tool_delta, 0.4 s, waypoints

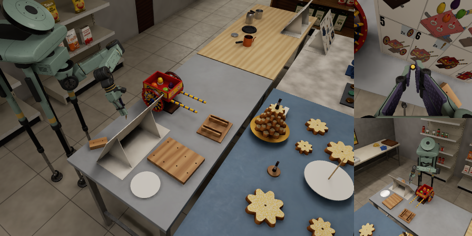R -303 1003 1069, 39 88 -26, -28 -15 -95, 10. Base. Camera 1140, 0 70 71, 100 0 0

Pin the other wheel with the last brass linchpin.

R564428485527506456490 B500500500
